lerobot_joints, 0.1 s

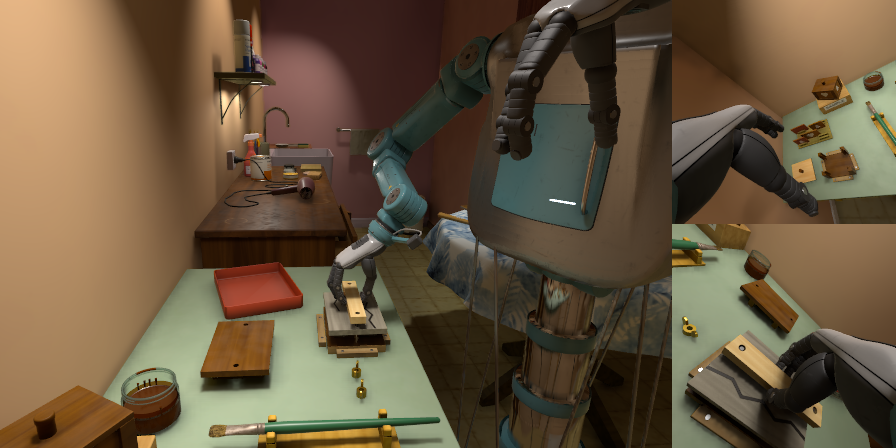R joints 21 51 -69 119 -3 -80 97, 339 -245 880, 0 0 -100, 92 -39 0, 25, tips 15 26 124, 24 66 125, 6 66 125. L joints 68 51 -39 124 60 -106 53, 445 247 1254, 0 0 -100, -100 0 0, 96, tips 15 12 123, 21 -106 124, 4 -106 125. Torso joints 452. Base. Camera 766 469 1279, -46 -85 -28, -88 47 1
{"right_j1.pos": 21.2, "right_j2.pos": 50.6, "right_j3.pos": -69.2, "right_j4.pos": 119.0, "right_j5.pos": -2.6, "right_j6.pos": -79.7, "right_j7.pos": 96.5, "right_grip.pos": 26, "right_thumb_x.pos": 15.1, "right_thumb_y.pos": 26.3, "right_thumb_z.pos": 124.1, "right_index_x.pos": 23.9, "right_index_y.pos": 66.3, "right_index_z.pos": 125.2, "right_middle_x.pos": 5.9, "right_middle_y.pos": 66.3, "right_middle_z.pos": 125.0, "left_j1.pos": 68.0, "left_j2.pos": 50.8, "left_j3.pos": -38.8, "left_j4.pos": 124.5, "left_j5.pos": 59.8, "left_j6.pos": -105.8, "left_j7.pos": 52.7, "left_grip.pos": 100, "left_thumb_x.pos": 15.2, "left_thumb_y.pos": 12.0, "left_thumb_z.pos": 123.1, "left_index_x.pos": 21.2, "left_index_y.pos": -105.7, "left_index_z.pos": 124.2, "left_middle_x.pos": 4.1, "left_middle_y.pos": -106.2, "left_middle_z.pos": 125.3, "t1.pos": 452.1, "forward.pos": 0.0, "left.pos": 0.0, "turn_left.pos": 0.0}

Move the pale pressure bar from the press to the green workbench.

{"right_j1.pos": 21.6, "right_j2.pos": 51.5, "right_j3.pos": -68.4, "right_j4.pos": 121.4, "right_j5.pos": -1.5, "right_j6.pos": -81.4, "right_j7.pos": 95.8, "right_grip.pos": 10, "right_thumb_x.pos": 16.4, "right_thumb_y.pos": 45.4, "right_thumb_z.pos": 118.7, "right_index_x.pos": 22.4, "right_index_y.pos": 57.4, "right_index_z.pos": 123.0, "right_middle_x.pos": 5.5, "right_middle_y.pos": 56.5, "right_middle_z.pos": 121.2, "left_j1.pos": 68.0, "left_j2.pos": 50.8, "left_j3.pos": -38.8, "left_j4.pos": 124.5, "left_j5.pos": 59.8, "left_j6.pos": -105.8, "left_j7.pos": 52.7, "left_grip.pos": 100, "left_thumb_x.pos": 15.2, "left_thumb_y.pos": 12.0, "left_thumb_z.pos": 123.1, "left_index_x.pos": 21.2, "left_index_y.pos": -105.7, "left_index_z.pos": 124.2, "left_middle_x.pos": 4.1, "left_middle_y.pos": -106.2, "left_middle_z.pos": 125.3, "t1.pos": 452.1, "forward.pos": 0.0, "left.pos": -0.1, "turn_left.pos": 0.0}
